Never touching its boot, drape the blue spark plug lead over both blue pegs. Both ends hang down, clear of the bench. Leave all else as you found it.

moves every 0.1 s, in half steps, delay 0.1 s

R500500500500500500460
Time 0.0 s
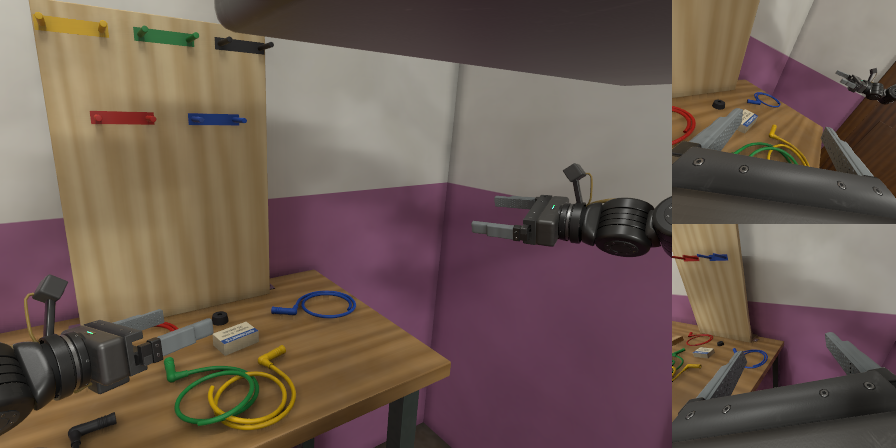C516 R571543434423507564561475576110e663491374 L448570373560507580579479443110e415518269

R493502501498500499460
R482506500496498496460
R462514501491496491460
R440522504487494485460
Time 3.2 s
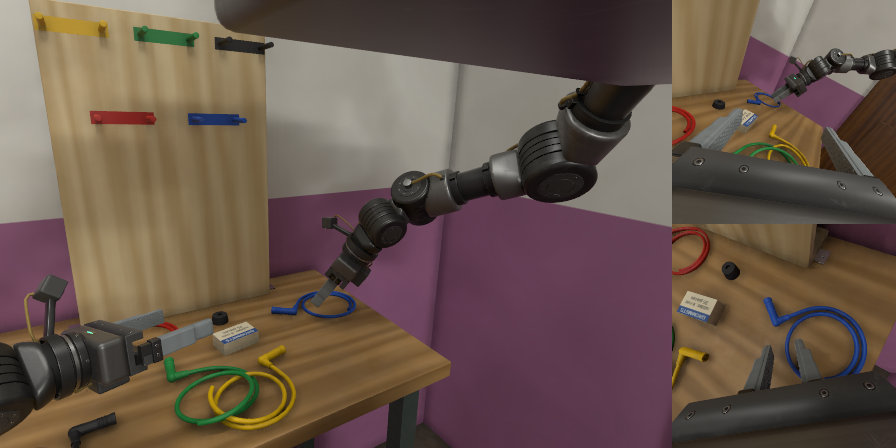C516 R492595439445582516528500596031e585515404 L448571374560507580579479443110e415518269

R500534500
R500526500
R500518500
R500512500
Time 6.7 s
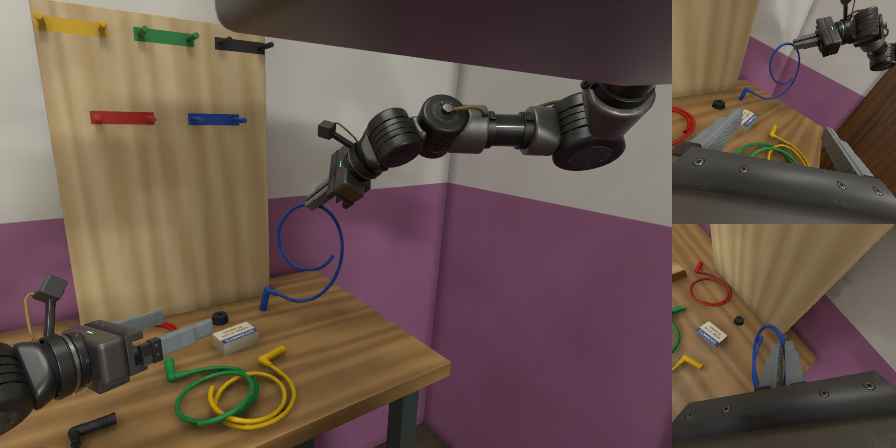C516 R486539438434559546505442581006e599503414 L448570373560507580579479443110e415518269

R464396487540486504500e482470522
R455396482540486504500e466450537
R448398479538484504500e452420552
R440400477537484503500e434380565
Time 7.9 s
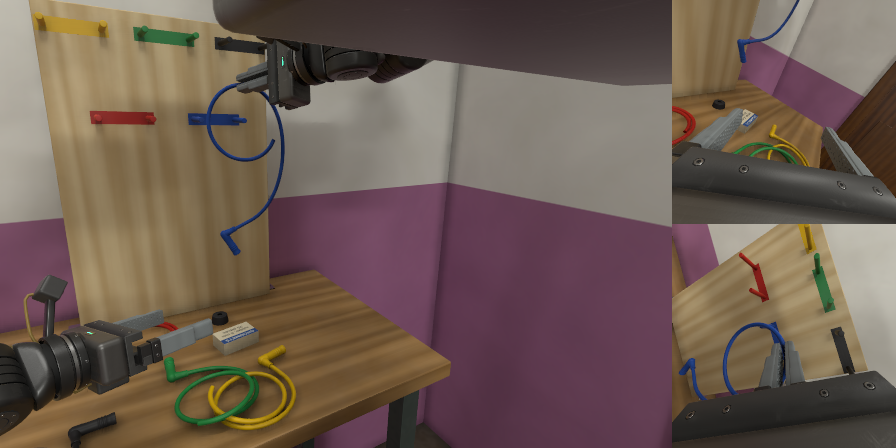C516 R457487426418519554493403524006e565449431 L448571373560507580579479443110e415518269

R482476491508496502500e477470493
R491486496506498501500e487486496
Re495496497
hold
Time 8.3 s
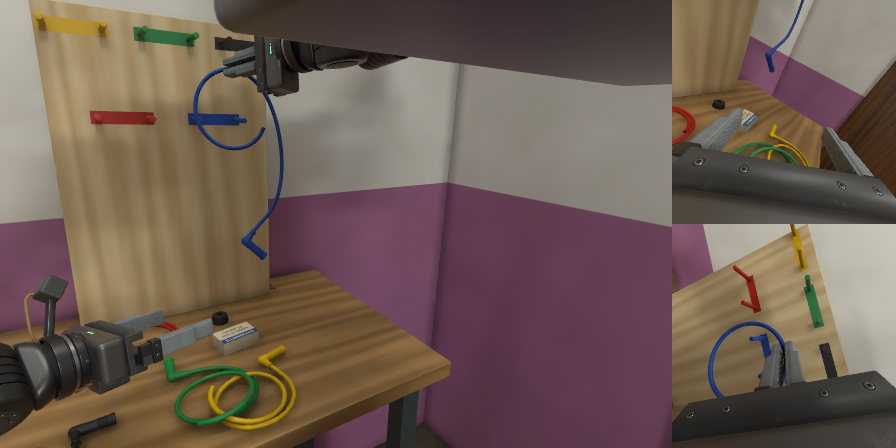C516 R453482424416515553493402517006e560442430 L448571373560507580579479443110e415518269

hold
hold
hold
hold
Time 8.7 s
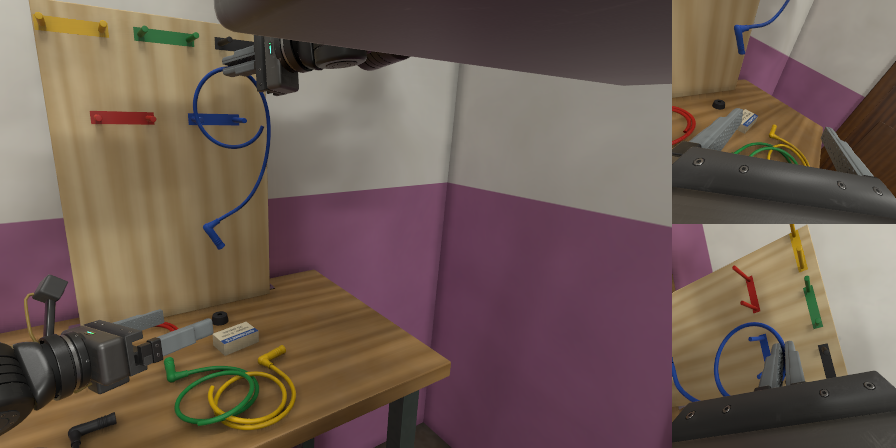C516 R453482424416515553493402517006e559442430 L448571374560507580579479443110e415518269

hold
R500500500
hold
hold
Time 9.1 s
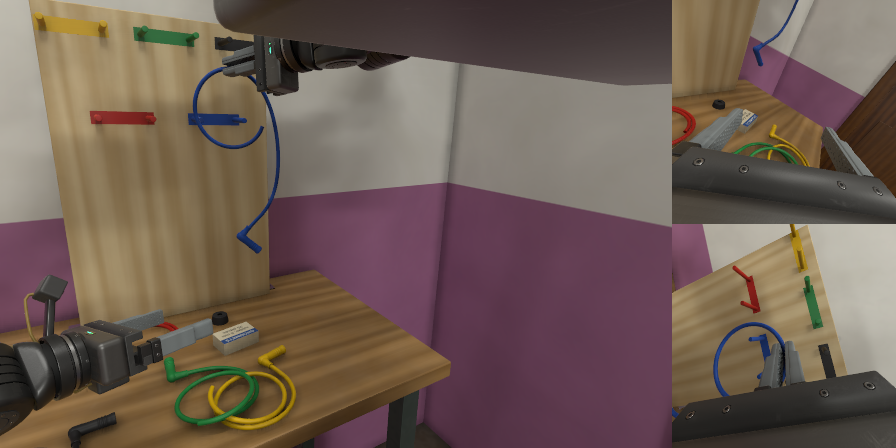C516 R453482424416515553493402517006e559443430 L448571373560507580579479443110e415518269

hold
hold
hold
hold
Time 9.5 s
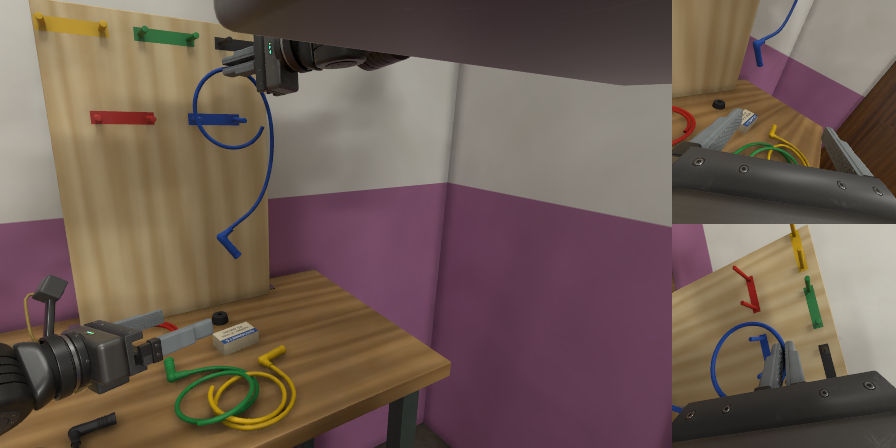C516 R453482424416515553493402517006e559443430 L448571373560507580579479443110e415518269

hold
hold
hold
hold
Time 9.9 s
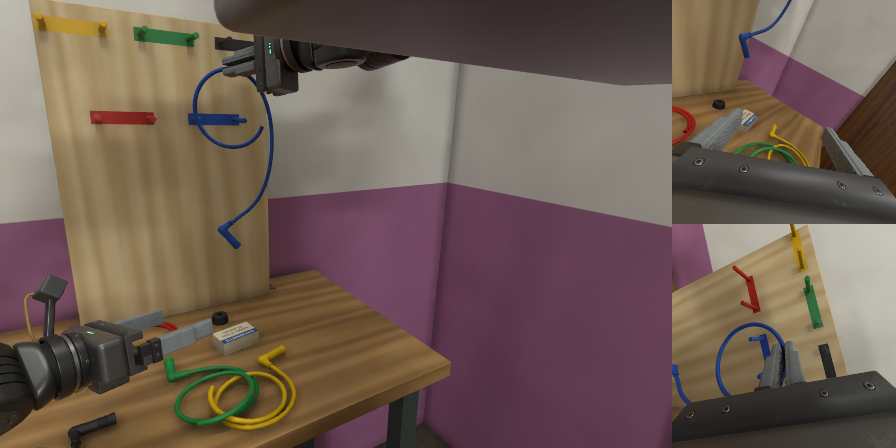C516 R453482424416515553493402517006e559443430 L448571373560507580579479443110e415518269

hold
hold
hold
hold
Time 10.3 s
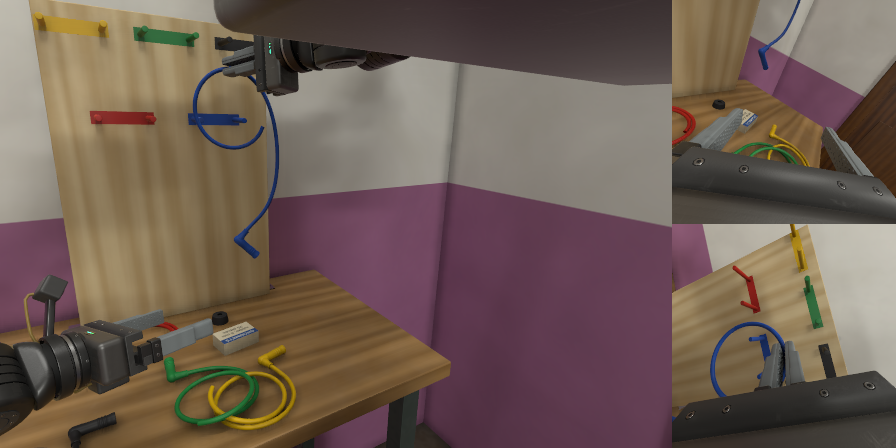C516 R453482424416515553493402517006e559443430 L448571373560507580579479443110e415518269

hold
hold
hold
hold
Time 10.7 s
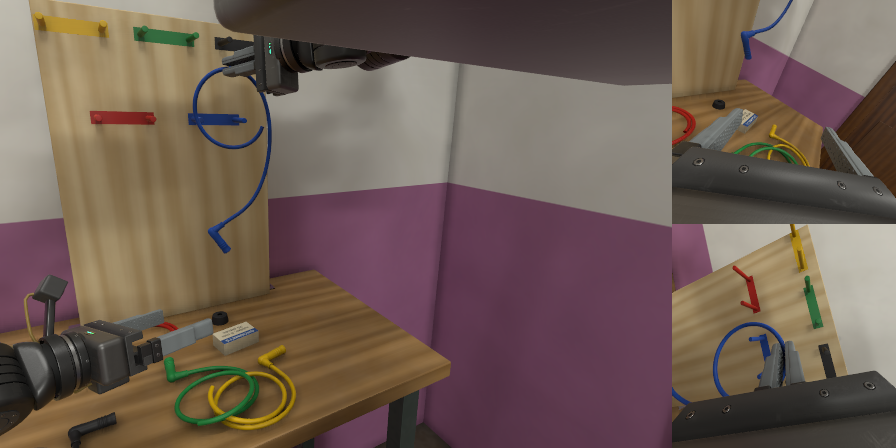C516 R453482424416515553493402517006e559443430 L448571373560507580579479443110e415518269

hold
hold
hold
hold
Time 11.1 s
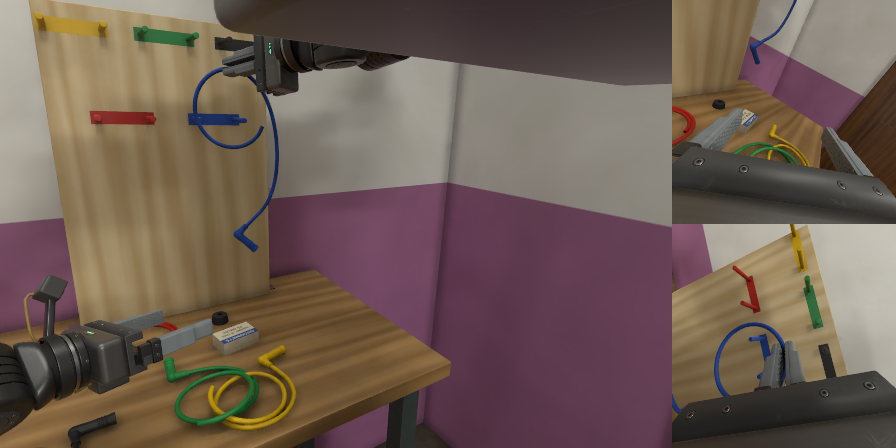C516 R453482424416515553493402517006e559443430 L448571373560507580579479443110e415518269

hold
hold
hold
hold
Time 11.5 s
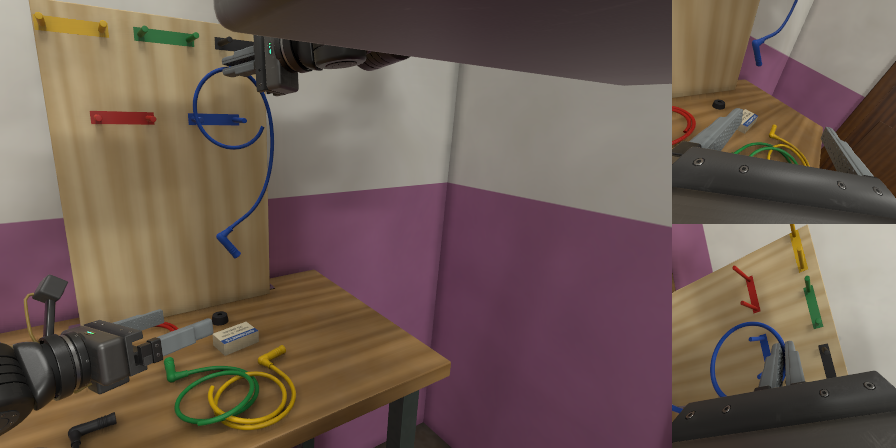C516 R453482424416515553493402517006e559443430 L448571373560507580579479443110e415518269

R496504504e495496497
R493510510e489490499
R486518520e483488494
R479522528e483496494
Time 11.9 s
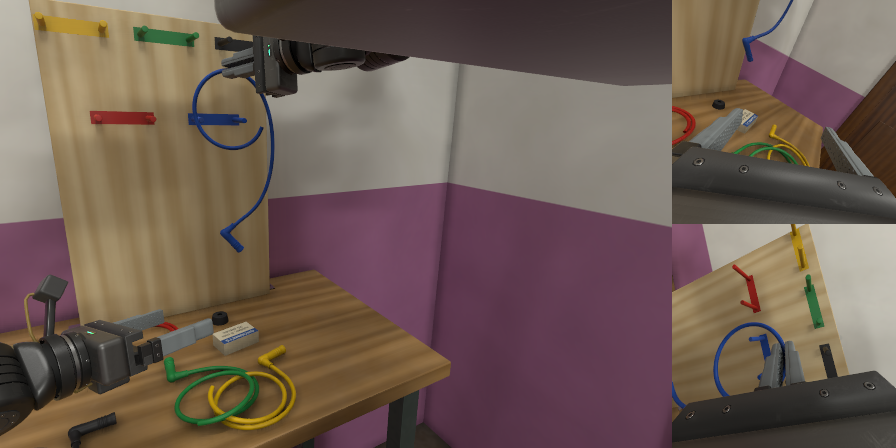C516 R452483425416515553493402517006e558442429 L448571373560507580579479443110e415518269

R472526538
R470526543
R471520544
R471512544
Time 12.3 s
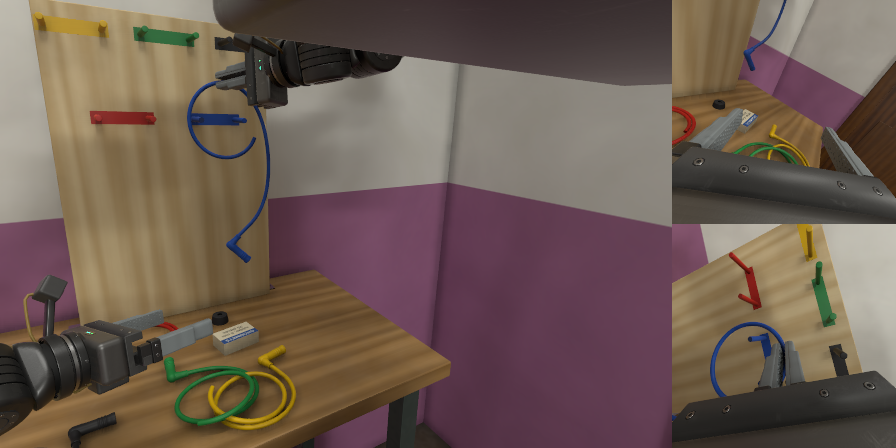C516 R447488432416515553493402517006e555443428 L448571373560507580579479443110e415518269

R472504542
R475502541
R480506535
R483512530
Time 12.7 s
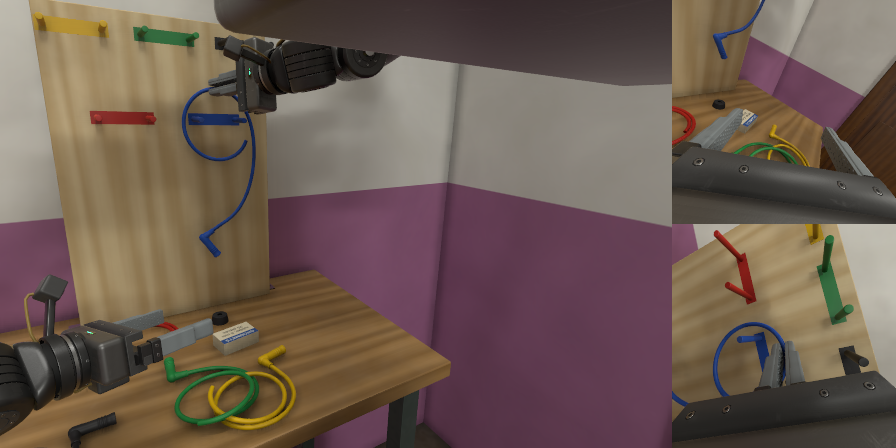C516 R442490440416515553493402517006e554445428 L448571373560507580579479443110e415518269

R488520519
R492526512
R497528505
R499526502
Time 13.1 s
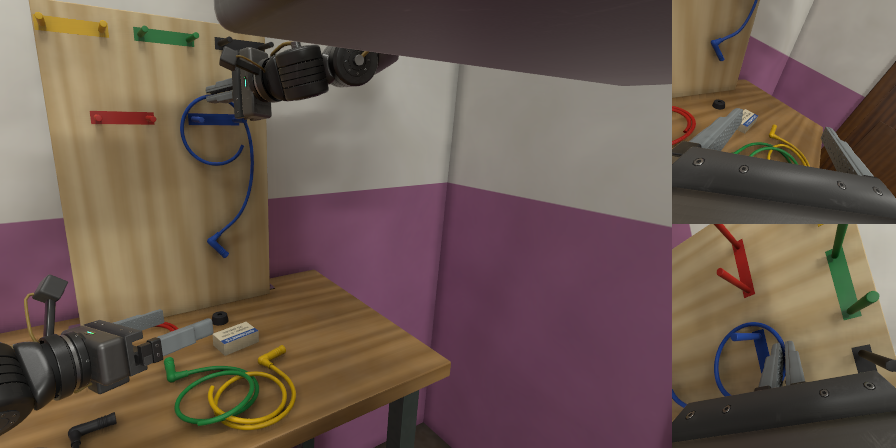C516 R439493445416515553493402517006e552448427 L448571374560507580579479443110e415518269

R502520501
R500514500
R500508500
hold
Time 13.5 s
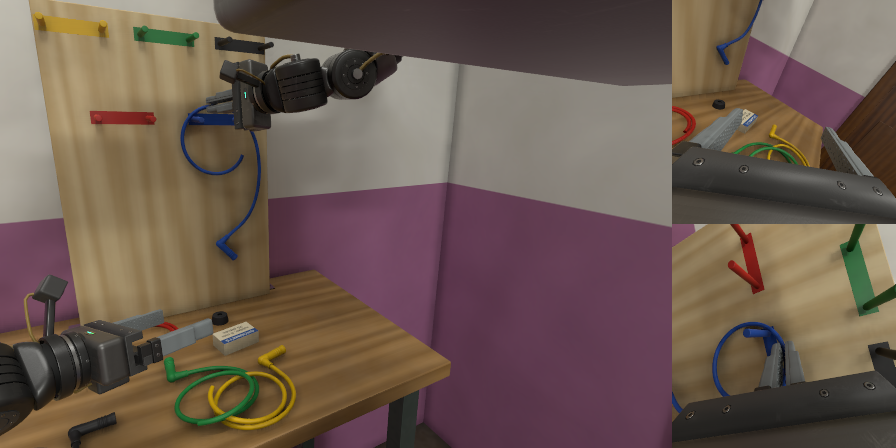C516 R439497445416515553493402517006e551451427 L448571373560507580579479443110e415518269

hold
hold
hold
hold
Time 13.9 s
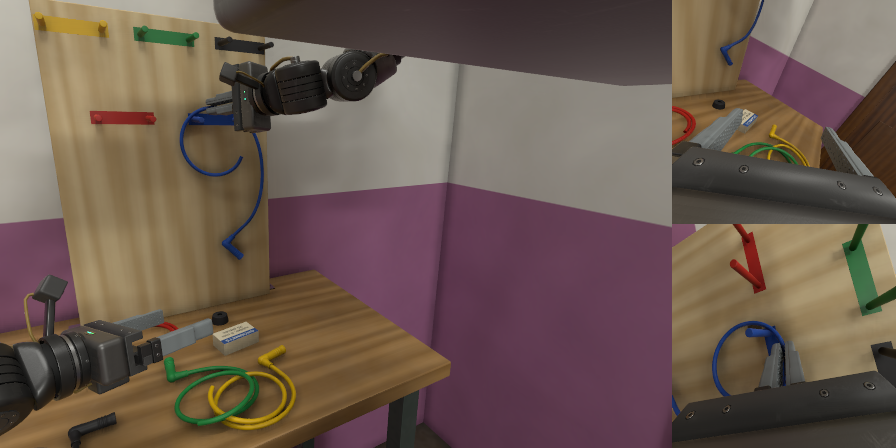C516 R439498445416515553493402517006e551451427 L448571373560507580579479443110e415518269

hold
hold
hold
hold
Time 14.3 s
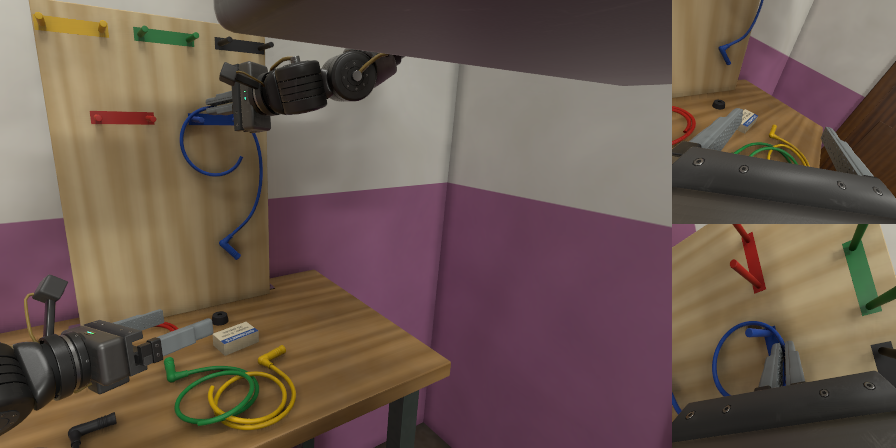C516 R439498445416515553493402517006e551451427 L448571373560507580579479443110e415518269

hold
R500500500500500500516
hold
hold
hold
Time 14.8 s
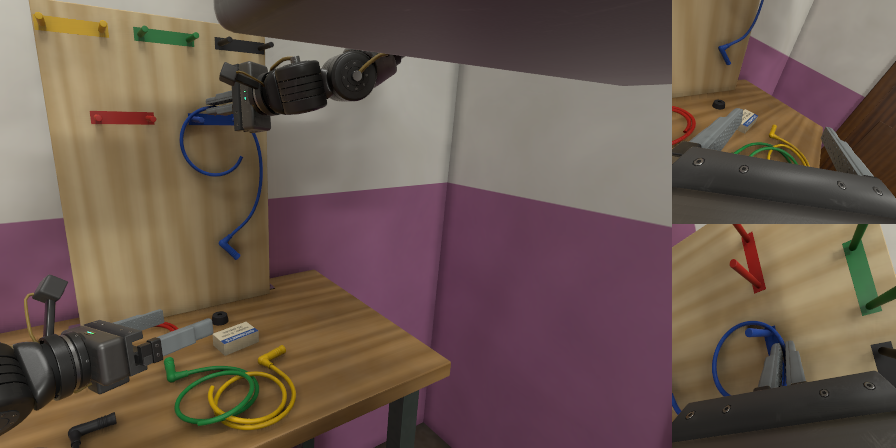C516 R439498445416515553493402517014e551451427 L448571373560507580579479443110e415518269

hold
hold
R503500499
R509498496
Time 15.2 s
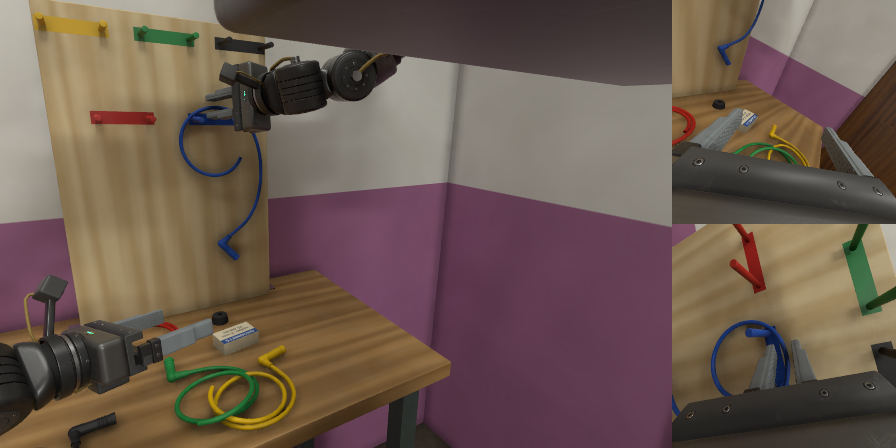C516 R439498445416515553493402517022e551451427 L448571373560507580579479443110e415518269

R519496489
R529494483
R538494477
R548494471498500499500
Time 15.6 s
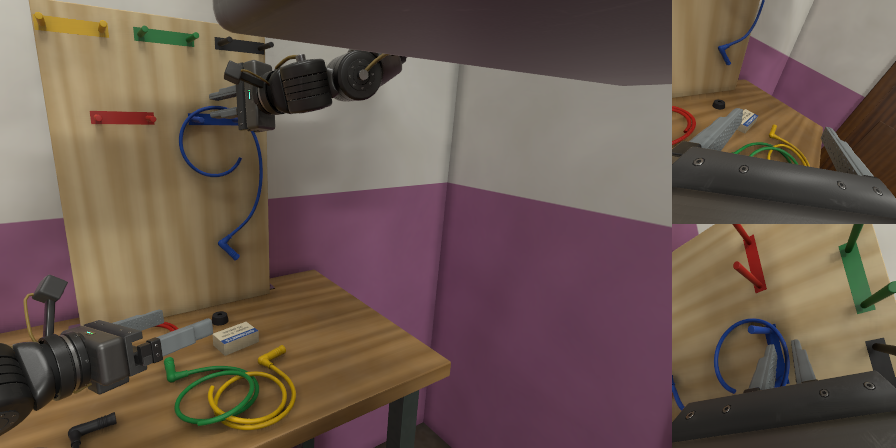C516 R442497443416515553493402517022e553450427 L448571373560507580579479443110e415518269

R558496464493500496538
R566500462487500491500
R572506460481500488500
R579512459475500483500
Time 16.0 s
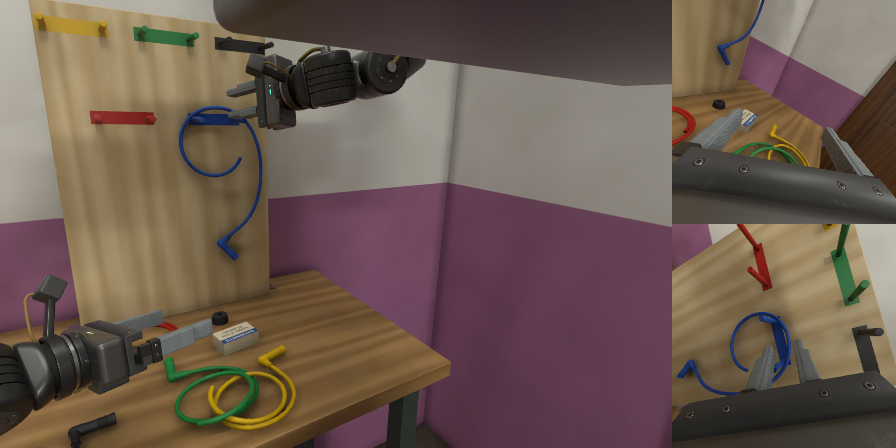C516 R452497437417519552491403521035e560447430 L448571373560507580579479443110e415518269

R579514459471500481500
R574512463473500482500e556458508
R560510470478500487500
R542508479483500489500
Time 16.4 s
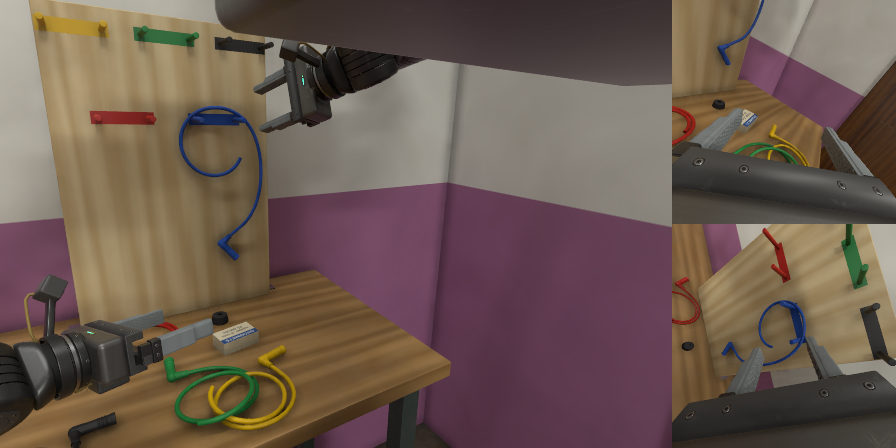C516 R467499429420536547481409537060e573441433 L448570374560507580579479443110e415518269

R525506486488500492500
hold
hold
hold
